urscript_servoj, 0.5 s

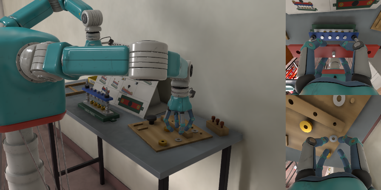R joints 66 86 -76 105 -87 72 -25, 428 -434 56, 0 0 -100, -52 -85 0, 37, tips 0 -25 123, 25 0 123, 0 25 123, -25 0 123. L joints 120 33 -91 105 -63 73 44, 351 9 205, 0 1 -100, 70 -71 -1, 48, tips 0 30 122, 31 0 122, 0 -31 122, -31 0 122. Torso joints 397. Base. Camera -266 -1102 506, 59 74 -32, 78 -62 -1
servoj([1.1583, 1.4988, -1.3242, 1.8319, -1.5246, 1.2642, -0.4399]) # right
rq_move(180) # right
set_thumb([0.000, -0.025, 0.123]) # right
set_index([0.025, 0.000, 0.123]) # right
set_middle([0.000, 0.025, 0.123]) # right
set_ring([-0.025, 0.000, 0.123]) # right
servoj([2.0873, 0.5832, -1.5860, 1.8401, -1.0983, 1.2723, 0.7706]) # left
rq_move(158) # left
set_thumb([0.000, 0.030, 0.122]) # left
set_index([0.031, 0.000, 0.122]) # left
set_middle([0.000, -0.031, 0.122]) # left
set_ring([-0.031, 0.000, 0.122]) # left
set_torso([0.397])
set_base([0.000, 0.000, 0.0000])

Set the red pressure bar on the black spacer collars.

servoj([1.1594, 1.4986, -1.3240, 1.8336, -1.5258, 1.2646, -0.4371]) # right
set_index([0.025, 0.000, 0.124]) # right
servoj([2.0724, 0.5746, -1.6000, 1.8514, -1.1206, 1.2503, 0.7828]) # left
rq_move(188) # left
set_thumb([0.000, 0.008, 0.112]) # left
set_index([0.000, 0.000, 0.107]) # left
set_middle([0.000, 0.000, 0.107]) # left
set_ring([0.001, 0.000, 0.106]) # left
